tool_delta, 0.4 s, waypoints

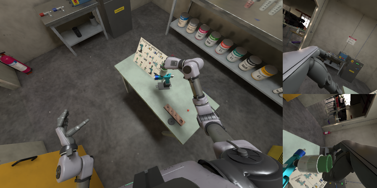R 186 591 462, -8 76 64, -100 -10 0, 31, tips 15 15 124, 23 78 125, 5 44 67, -12 42 59, -27 39 54. L -341 506 68, 25 36 90, 91 22 -34, 96, tips 15 12 123, 26 -105 124, 5 -106 125, -16 -106 122, -40 -102 103. Base. Head -18 69. Camera 958, 0 93 36, 100 0 0

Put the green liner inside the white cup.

R511498513500500500485t502505500i500495500m500500501r500500500l500500500 L500500500 B500500500 E500500
